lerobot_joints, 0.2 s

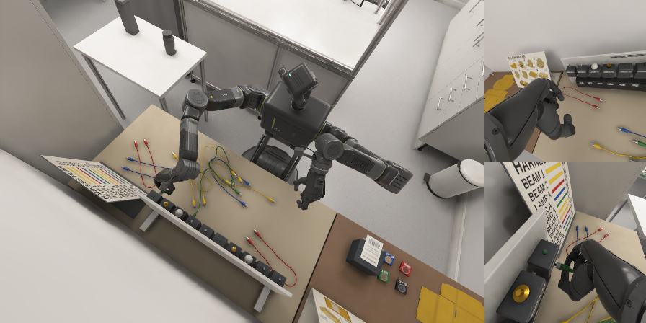R joints 122 31 -111 69 -107 92 -44, 681 -305 139, 40 9 -91, -3 -99 -11, 1, tips 17 35 105, 18 57 107, 7 45 63, -10 43 55, -22 42 50. L joints 144 44 -88 108 -89 102 -79, 468 175 325, 16 -23 -96, -82 -57 0, 19, tips 17 -23 106, 17 -70 107, 6 -44 74, -10 -40 66, -21 -39 59. Torso joints 175. Base. Camera 820 72 1105, -42 -16 -89, -51 85 9
{"right_j1.pos": 121.8, "right_j2.pos": 30.7, "right_j3.pos": -110.9, "right_j4.pos": 69.3, "right_j5.pos": -106.6, "right_j6.pos": 91.8, "right_j7.pos": -44.4, "right_grip.pos": 1, "right_thumb_x.pos": 17.0, "right_thumb_y.pos": 35.3, "right_thumb_z.pos": 105.2, "right_index_x.pos": 18.5, "right_index_y.pos": 57.2, "right_index_z.pos": 107.4, "right_middle_x.pos": 6.7, "right_middle_y.pos": 44.7, "right_middle_z.pos": 63.1, "right_ring_x.pos": -9.9, "right_ring_y.pos": 42.9, "right_ring_z.pos": 55.5, "right_little_x.pos": -21.9, "right_little_y.pos": 41.6, "right_little_z.pos": 50.4, "left_j1.pos": 144.0, "left_j2.pos": 43.7, "left_j3.pos": -88.3, "left_j4.pos": 107.8, "left_j5.pos": -89.1, "left_j6.pos": 102.2, "left_j7.pos": -79.3, "left_grip.pos": 19, "left_thumb_x.pos": 16.9, "left_thumb_y.pos": -23.3, "left_thumb_z.pos": 106.2, "left_index_x.pos": 16.9, "left_index_y.pos": -70.4, "left_index_z.pos": 107.3, "left_middle_x.pos": 6.3, "left_middle_y.pos": -43.7, "left_middle_z.pos": 74.0, "left_ring_x.pos": -9.8, "left_ring_y.pos": -40.0, "left_ring_z.pos": 65.9, "left_little_x.pos": -21.0, "left_little_y.pos": -38.9, "left_little_z.pos": 59.5, "t1.pos": 174.7, "forward.pos": 0.0, "left.pos": 0.0, "turn_left.pos": 0.0}

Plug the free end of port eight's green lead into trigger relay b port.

{"right_j1.pos": 121.1, "right_j2.pos": 29.3, "right_j3.pos": -110.8, "right_j4.pos": 66.6, "right_j5.pos": -106.6, "right_j6.pos": 91.1, "right_j7.pos": -45.6, "right_grip.pos": 0, "right_thumb_x.pos": 19.6, "right_thumb_y.pos": 52.7, "right_thumb_z.pos": 94.6, "right_index_x.pos": 22.4, "right_index_y.pos": 39.6, "right_index_z.pos": 96.3, "right_middle_x.pos": 6.7, "right_middle_y.pos": 44.3, "right_middle_z.pos": 63.1, "right_ring_x.pos": -10.0, "right_ring_y.pos": 43.2, "right_ring_z.pos": 55.2, "right_little_x.pos": -21.4, "right_little_y.pos": 41.1, "right_little_z.pos": 50.8, "left_j1.pos": 143.9, "left_j2.pos": 43.6, "left_j3.pos": -88.4, "left_j4.pos": 107.7, "left_j5.pos": -89.2, "left_j6.pos": 102.1, "left_j7.pos": -79.4, "left_grip.pos": 20, "left_thumb_x.pos": 16.8, "left_thumb_y.pos": -23.3, "left_thumb_z.pos": 106.2, "left_index_x.pos": 16.5, "left_index_y.pos": -71.0, "left_index_z.pos": 107.3, "left_middle_x.pos": 6.3, "left_middle_y.pos": -43.7, "left_middle_z.pos": 73.8, "left_ring_x.pos": -9.9, "left_ring_y.pos": -40.0, "left_ring_z.pos": 65.9, "left_little_x.pos": -20.7, "left_little_y.pos": -38.9, "left_little_z.pos": 59.4, "t1.pos": 174.7, "forward.pos": 0.2, "left.pos": 0.0, "turn_left.pos": 0.0}
